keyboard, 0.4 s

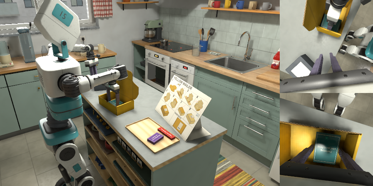R -216 792 1498, 0 100 0, -66 0 75, 108. L -378 646 1643, 12 98 -13, -38 -8 -92, 30. Base. Camera 808, 0 43 90, 100 0 0

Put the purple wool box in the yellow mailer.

R> d1 r68 s9 e2
